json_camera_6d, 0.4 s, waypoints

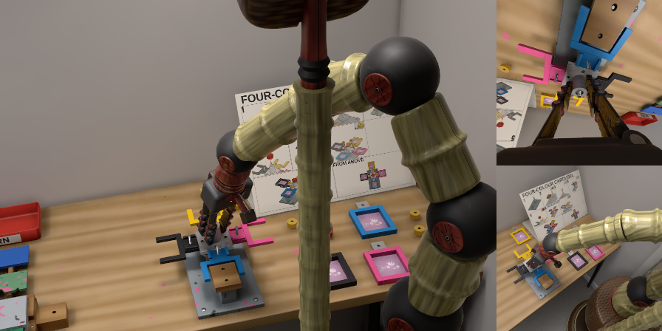R -72 136 1560, -19 59 79, -82 35 -46, 29. Camera 1059, -5 -84 -54
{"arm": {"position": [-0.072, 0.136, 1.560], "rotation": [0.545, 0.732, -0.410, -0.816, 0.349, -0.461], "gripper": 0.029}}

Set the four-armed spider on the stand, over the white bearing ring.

{"arm": {"position": [-0.071, 0.141, 1.561], "rotation": [0.545, 0.731, -0.410, -0.816, 0.349, -0.462], "gripper": 0.020}}
